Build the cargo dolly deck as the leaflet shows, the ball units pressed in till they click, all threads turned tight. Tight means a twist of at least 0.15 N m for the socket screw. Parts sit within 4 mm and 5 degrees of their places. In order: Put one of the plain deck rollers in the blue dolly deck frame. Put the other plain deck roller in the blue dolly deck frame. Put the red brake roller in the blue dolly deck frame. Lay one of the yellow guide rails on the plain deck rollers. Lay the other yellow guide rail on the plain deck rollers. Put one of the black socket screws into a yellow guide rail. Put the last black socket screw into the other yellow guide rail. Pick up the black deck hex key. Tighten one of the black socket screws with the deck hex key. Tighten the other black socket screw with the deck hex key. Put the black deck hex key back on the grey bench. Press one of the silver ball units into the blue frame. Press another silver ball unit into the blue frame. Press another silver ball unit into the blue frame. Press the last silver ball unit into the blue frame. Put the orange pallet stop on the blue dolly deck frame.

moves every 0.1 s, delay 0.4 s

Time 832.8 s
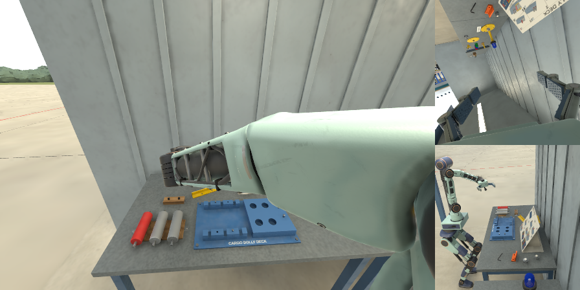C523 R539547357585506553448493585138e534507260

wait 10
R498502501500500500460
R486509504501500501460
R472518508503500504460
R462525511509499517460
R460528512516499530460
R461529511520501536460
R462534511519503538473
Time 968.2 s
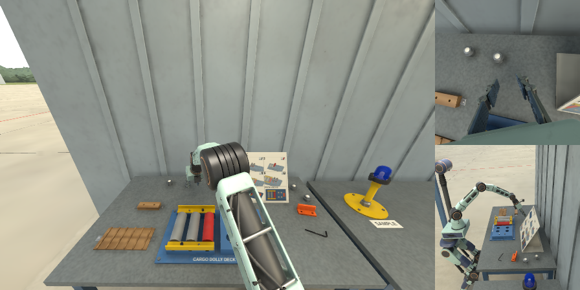C523 R462643430480587544591500541048e505542322

hold
hold
hold
hold
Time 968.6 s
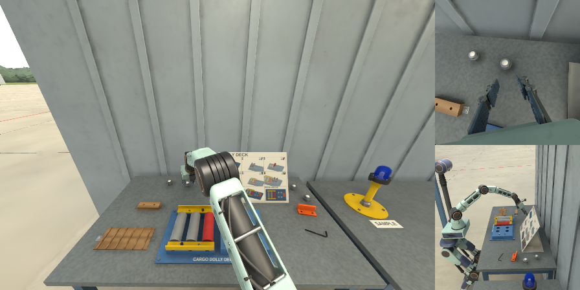C523 R456644434479587545591500542048e501551327

R501500501
hold
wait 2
B501501500
B503506500
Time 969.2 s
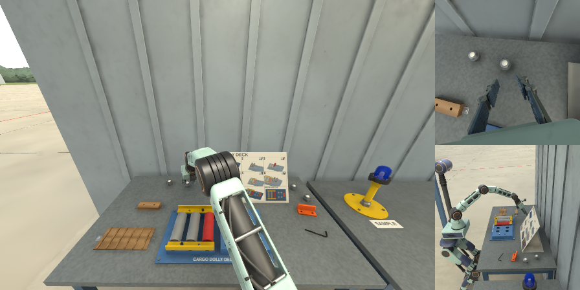C523 R456644435479587545591500542048e501550327

R500501500 B506512500
B509519501
B512524501
B514529501
B515532500
B516533500
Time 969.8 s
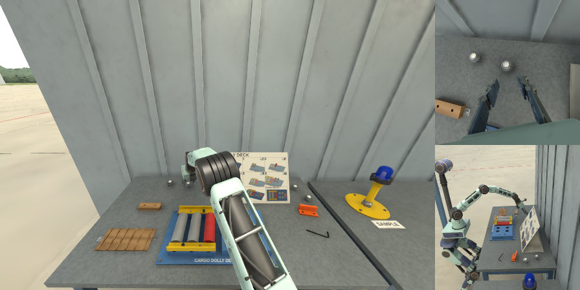C523 R456644435479587545591500542048e501550327

B516533501
B516533501
B515532501
B513528501
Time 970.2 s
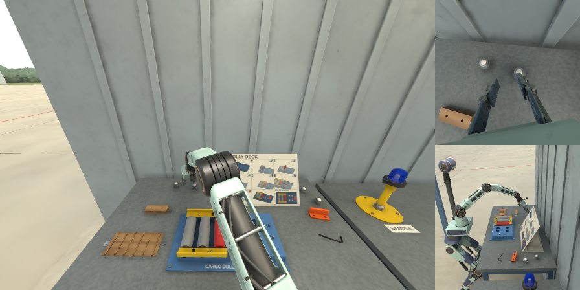C523 R456644435479587545591500542048e501550327

B511523501
B509518500
B506512500
B503506500
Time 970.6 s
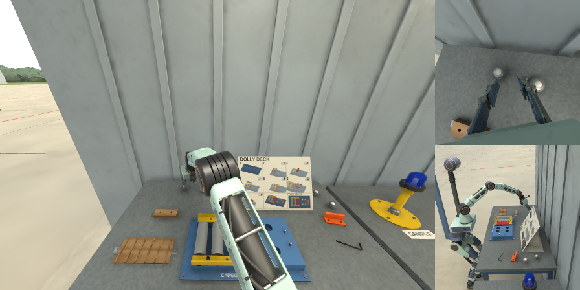C523 R456645434479587545591500542048e501550327

hold
hold
hold
hold
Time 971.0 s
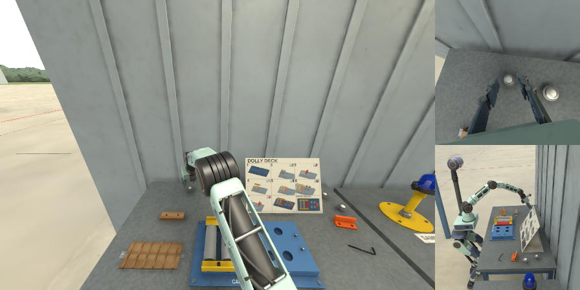C523 R457645434479587545591500542048e501550327

R500512503
R500524507
R499527507
R498519505
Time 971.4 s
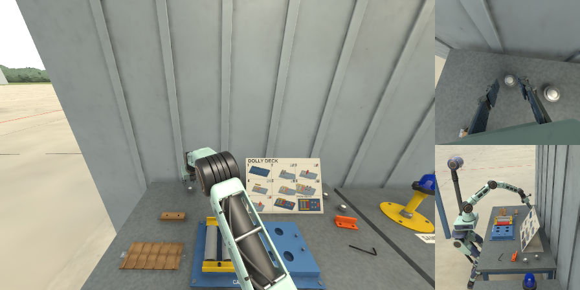C523 R456644435479587545591500542048e501550327

R498509502
R499503501
R500500500
R500500500500500500460
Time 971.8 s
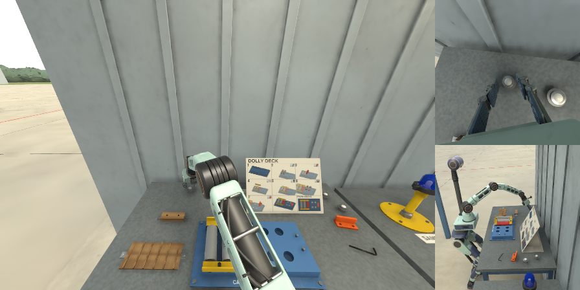C523 R456653436479587545591500542048e501556330

R500500500500500500460
R500500500500500500460
R500500500500500500463
hold
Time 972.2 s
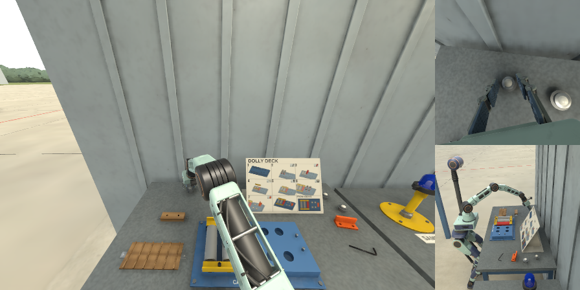C523 R456655437479587545591500542048e500558331

hold
hold
hold
R502484499
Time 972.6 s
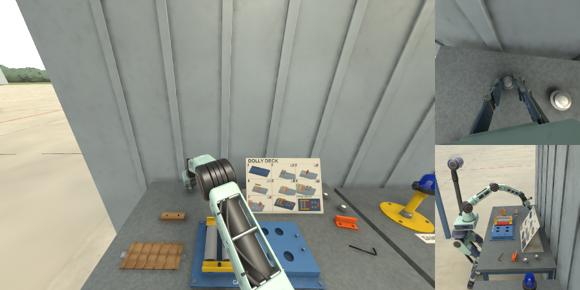C523 R456655437479587545591500542032e500558331

R506468496
R518460487500502500500
R531467479499505500500
R538473474499507500500
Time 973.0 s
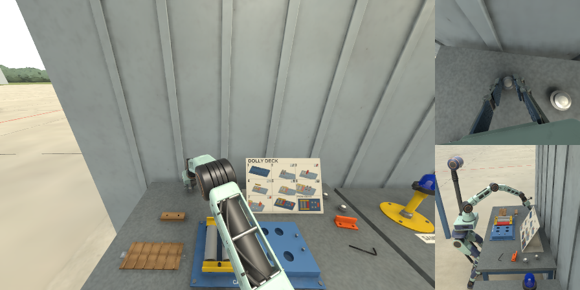C523 R456655437479587545591500542032e500558331

R542476473498508500500
R543480472498509499500
R543484471498509499500
R543487471499509499500
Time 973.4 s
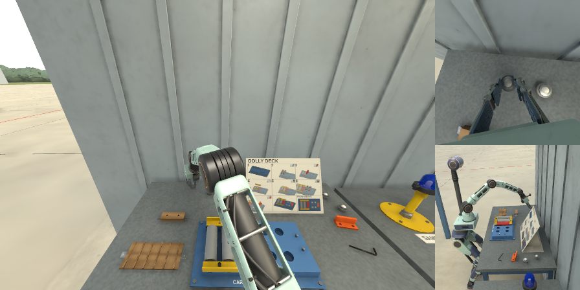C523 R463641432481587546592500539032e504545324

R544489471499509500500
R545491470499509500500
R546493470499510499500
R545496470499510499500
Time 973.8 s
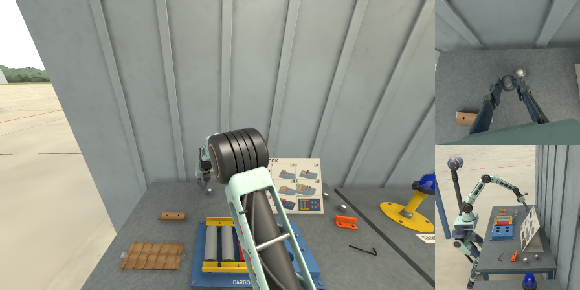C523 R482632420487587547596500527032e511529312

R545498470499509499500
R546500469499509500500
R546502469499509500500
R545503470500509499500
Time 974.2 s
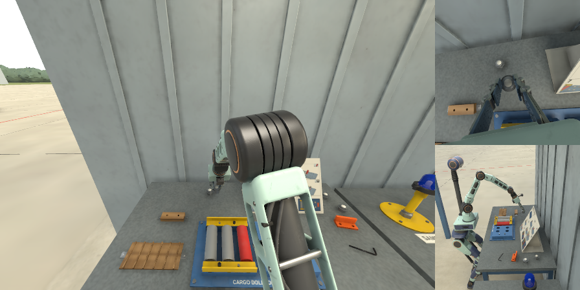C523 R502628407493588548599500513032e518520300

R545505470500509499500
R544507470500509500500
R544509471500510500500
R543510471500509499500
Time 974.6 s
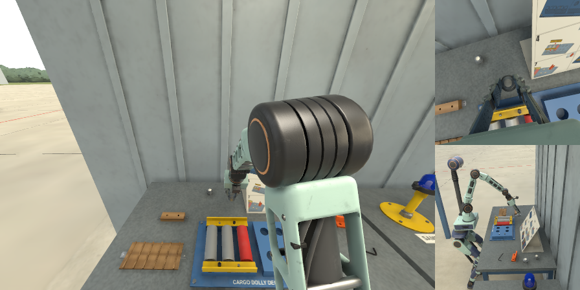C523 R522628394500588548600501500032e525514290

R543512471500509499500
R543514471501509500500
R541514473501508500500
R535512477500506499500
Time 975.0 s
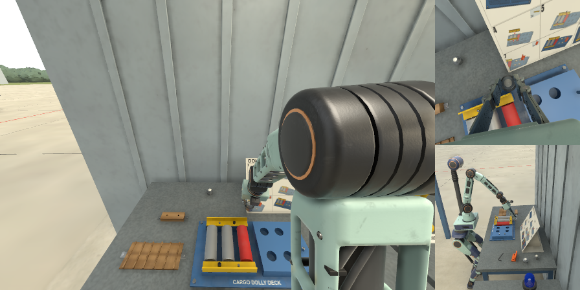C523 R542631381507587548599500486032e530511282

R525509484
R520508488
R514505491499501500500
R505501497500501500500
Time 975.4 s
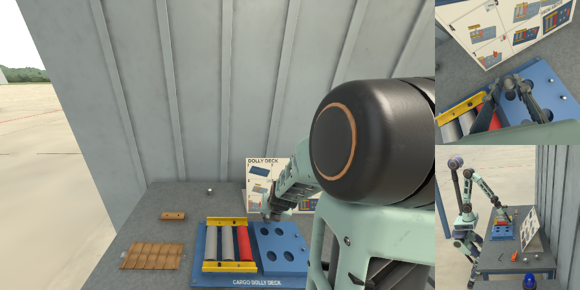C523 R560636369513587548596501473032e536510278

hold
hold
R501502499
R503504499501499500500
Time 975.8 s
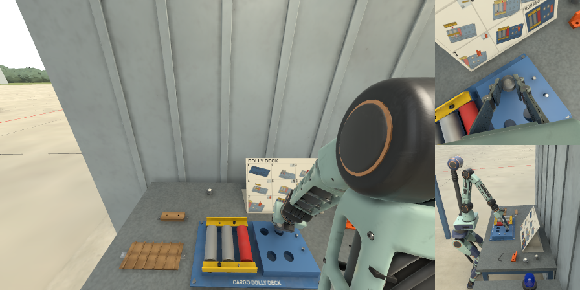C523 R569640363514587547596500470032e541510278

R503505499
R502504499
R500504500
R500506500
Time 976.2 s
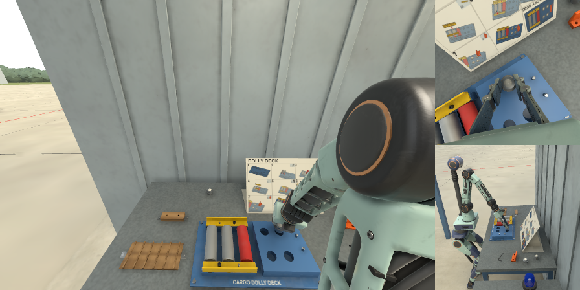C523 R570640363515587547595500470032e542510278

R500509500
R500510500
R500511500
R500511500
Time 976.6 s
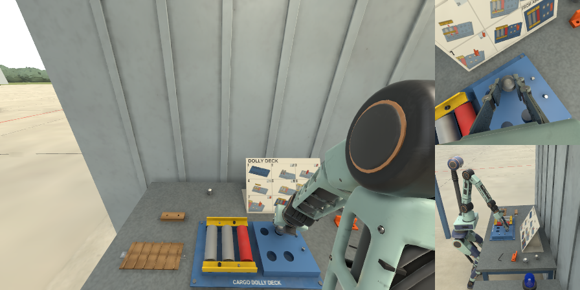C523 R571642363514586548596500471032e546510280

R501509501
R501510502
R502513503
R502516503
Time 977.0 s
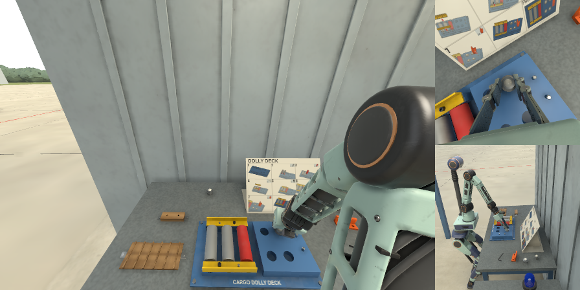C523 R570647363514586548596501471032e549512283

R502516504
R502514503
R502510502
R502506501
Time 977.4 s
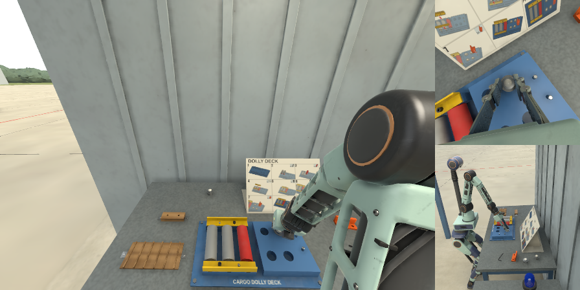C523 R570648364514586549596501471032e551513286

R501501500
R501497499
hold
hold
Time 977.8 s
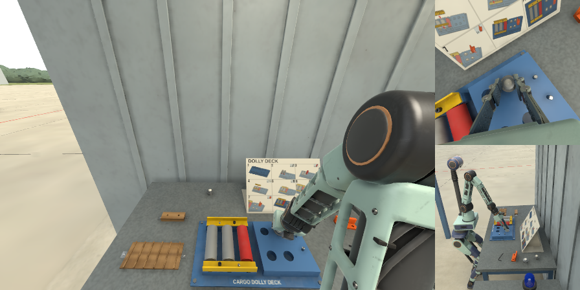C523 R570649364515586549596500471032e551513286

R501497499500500500512
hold
hold
hold
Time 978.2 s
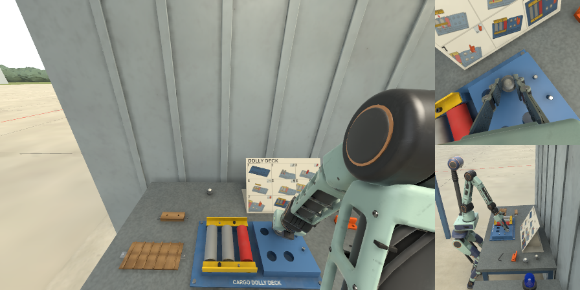C523 R570648363514586548596500471032e550512284

R499498500500500500504
R499487497
R497476495
R491477500499499501500
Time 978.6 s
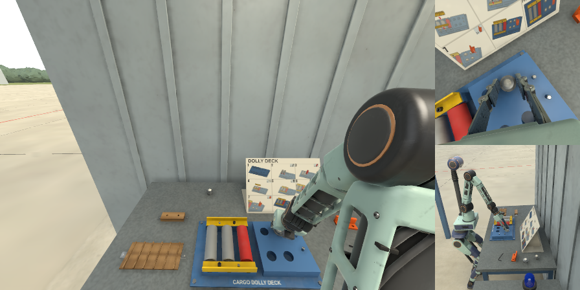C523 R570648363514586549596500471044e549512284

R486486508499498501500
R484490512500498500500
R482491514500498500500
R474495523499495500500
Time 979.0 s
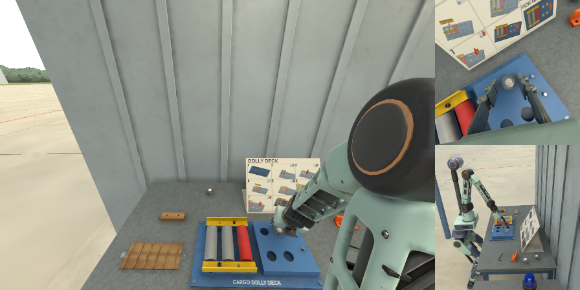C523 R569641362514586549596500471048e545510278

R466501532499492500500
R463503536499492500500
R461503536499491500500
R461502536499491500500
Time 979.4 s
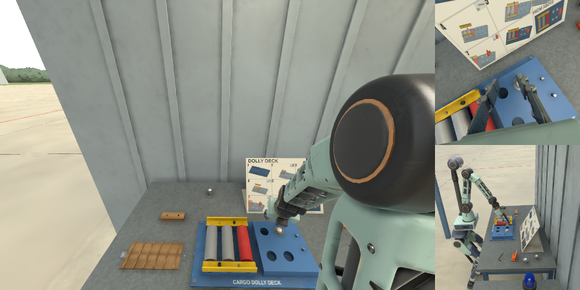C523 R562636368512587548597501475048e539509276

R462502535500491500500
R461501534500491501500e495510523
R461500534500491501500e495510522
R461500534500492500500e493512523
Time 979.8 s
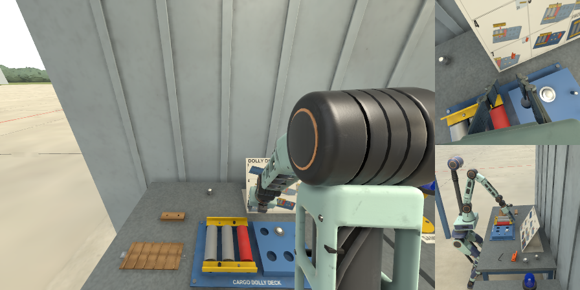C523 R545637383506588547599499487048e534512287

R460501533500492500500e492513523
R461502533501491501500e492515524
R461504534501491501500e491517525
R462506534501491500500
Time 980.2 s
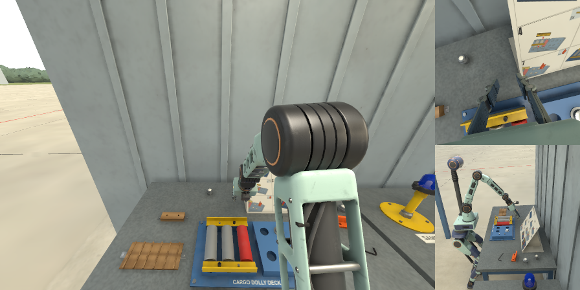C523 R528638398500588547600500501048e530517297

R461507534501491500500
R462508533501491501500
R463509532501492501500
R468509529501495500500
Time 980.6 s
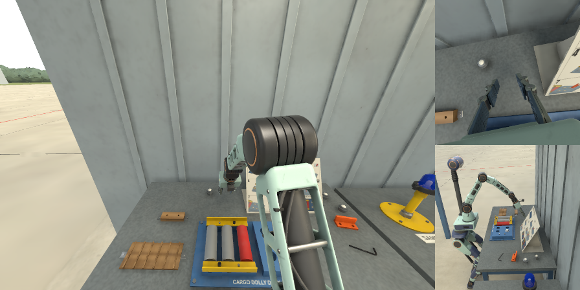C523 R510639412494588546599500513048e525523308

R473507523501497500500
R485504513
hold
hold
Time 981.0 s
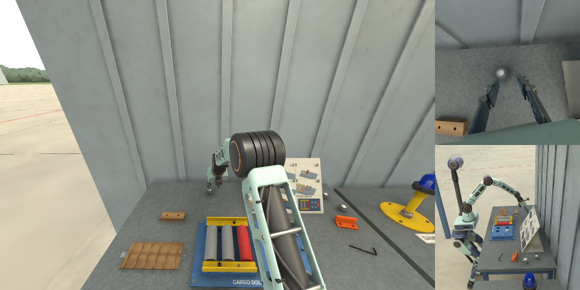C523 R494643426488588545597500525048e521534320

hold
R500511503
R500522506
R500525507
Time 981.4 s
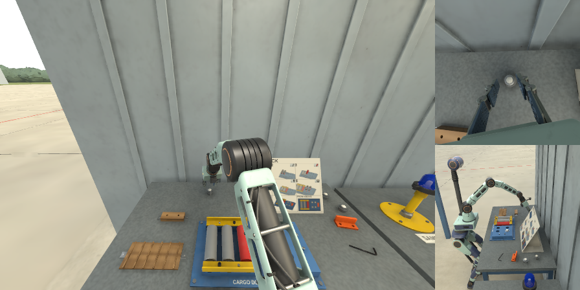C523 R488645431488588545596500527048e517540325

R500519505
R500510502
hold
hold
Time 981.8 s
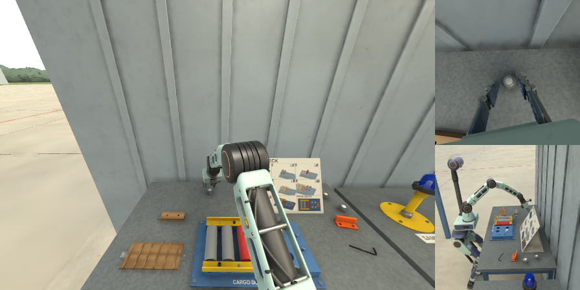C523 R488651432488588545596500527048e517542327

R500500500500500500460
R500500500500500500460
R500500500500500500460
R500500500500500500462
hold
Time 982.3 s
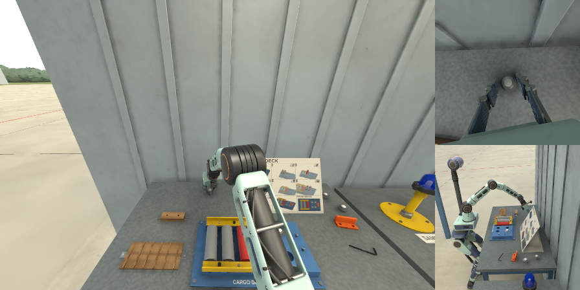C523 R488654433487588546596500527048e516546329

hold
hold
hold
R500483499
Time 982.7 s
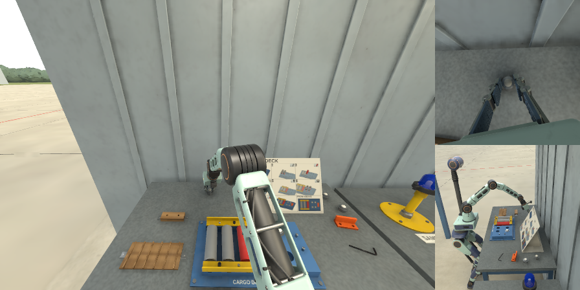C523 R488654433487588546596500527032e516546329

R499467497500499500500
R497457486500497500500
R494460473500496500500
R492467461500496500500
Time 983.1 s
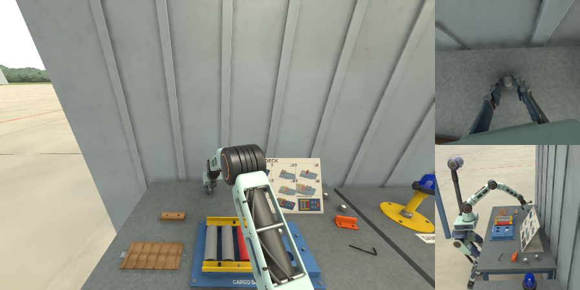C523 R488654433488588546596500527031e516546329

R490475454499496500500
R490484451499496500500
R489489450499496500500
R491492455499496500500
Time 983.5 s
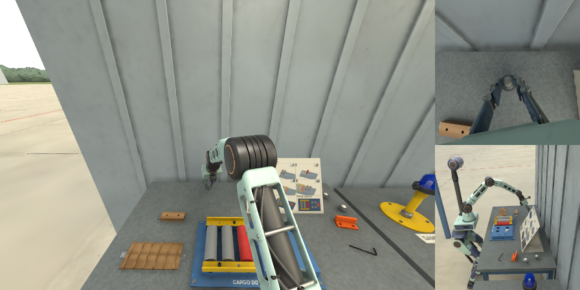C523 R487639427486588545595500530031e519535321

R493494463
R496497479
R498499494
R500500500499499500500
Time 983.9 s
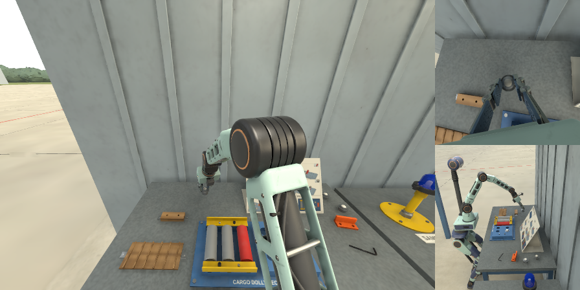C523 R483630406483588545593500536031e521522305

R500500501500499500500
hold
hold
B499498500
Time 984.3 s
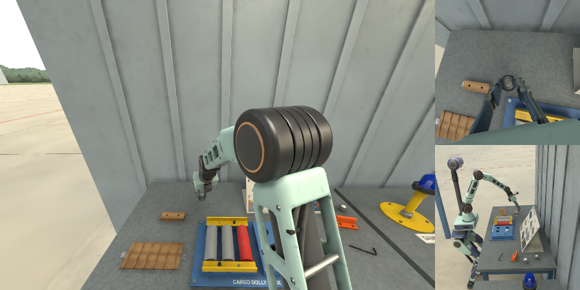C523 R481628396482588544592500538031e521518297

B498494500
B498490500
B497486500
B496482500
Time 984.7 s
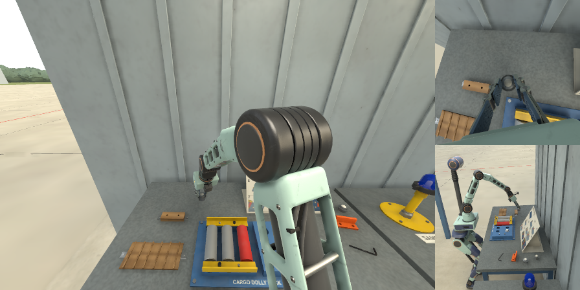C523 R481629396482588543592500539031e522518298

R500499499 B494478500
B494475500
B493472499
B493470499
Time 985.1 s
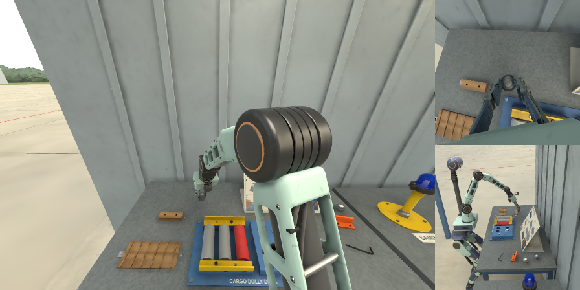C523 R481629396482588543592500539031e522518298

B492467500
B491466500
B491464500
B491463499
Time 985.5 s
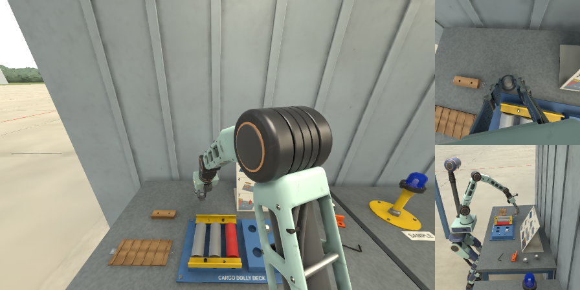C523 R481629396482588544592500539031e522518297

B491463499
B490462500
B490462500
B491463500
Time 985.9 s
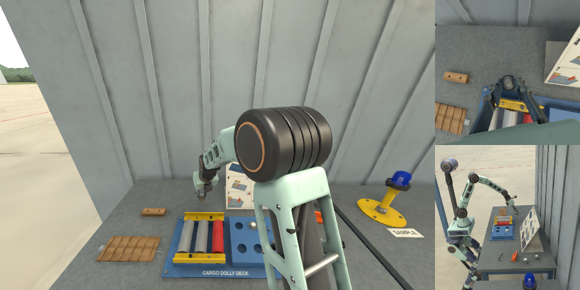C523 R481629396482588543592500539031e522518298

B492465500
B492467500
B492469499
B493471499
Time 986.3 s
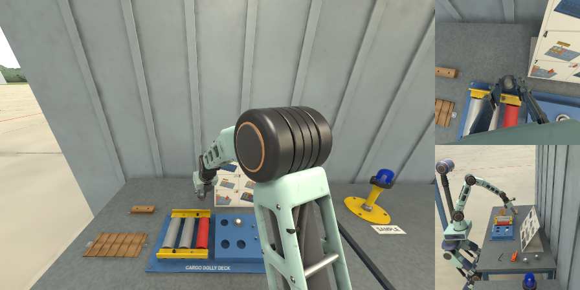C523 R481629396482588544592500539031e521518298

B494474500
B494477500
B495481500
B496484500
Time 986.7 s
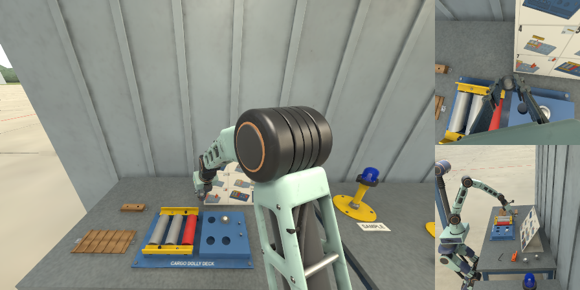C523 R481629396482588543592500539031e522518298

B497488500
B498492500
B499496500
hold
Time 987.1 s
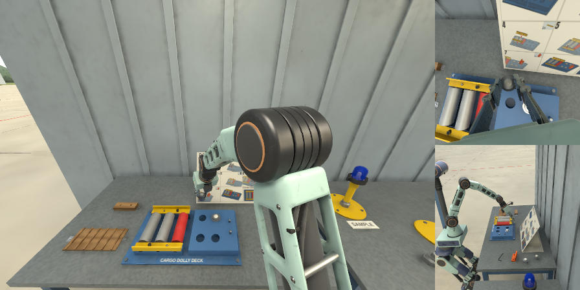C523 R481628396481588544592500539031e521518298

hold
R500500498
R499502488500499500500
R497505477
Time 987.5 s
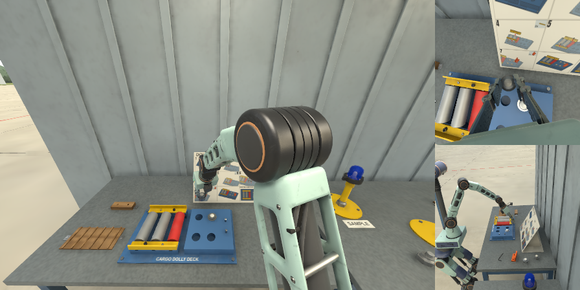C523 R481629396481588543592500539031e522518298

R496512470500498500500
R496519470500497500500
R497522477500497500500
R498520485
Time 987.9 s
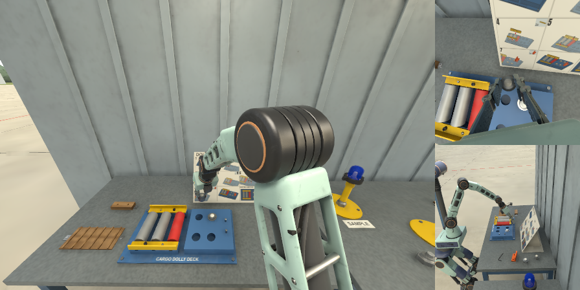C523 R480629394481588543592500539031e522517296

R499512493499499500500
hold
hold
R500500500
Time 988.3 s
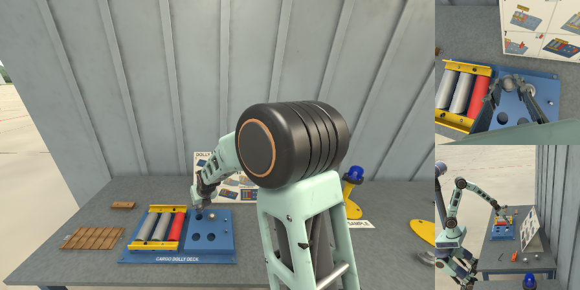C523 R479636382480588543590500543031e521516293

hold
R499502500
R498503500501500500500
R498504501
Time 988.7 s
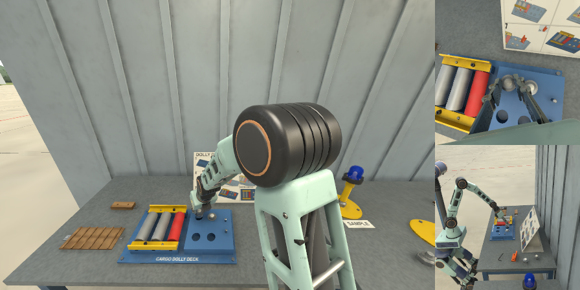C523 R479640381479588542590500544031e521516294

R499505500
R499506500
R500506500
R500508500
